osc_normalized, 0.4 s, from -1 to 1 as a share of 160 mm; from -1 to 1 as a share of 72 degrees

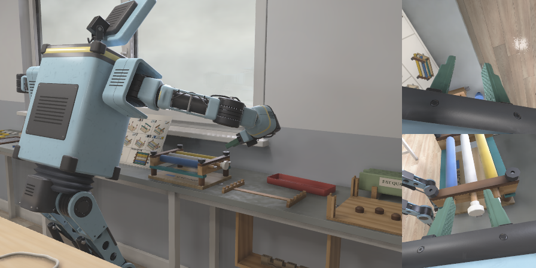R 485 -377 949, -2 86 -50, 100 1 -1, 45. L 334 360 978, 1 1 -100, -83 56 0, 42. Base. Camera -989 -1291 1274, 80 58 -16, 59 -81 1

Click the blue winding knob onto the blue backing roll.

[0.000, 0.000, 0.000, 0.000, 0.000, 0.000, 0.19, 0.000, 0.000, 0.000, 0.000, 0.000, 0.000, 0.24, 0.008, 0.063, 0.000]
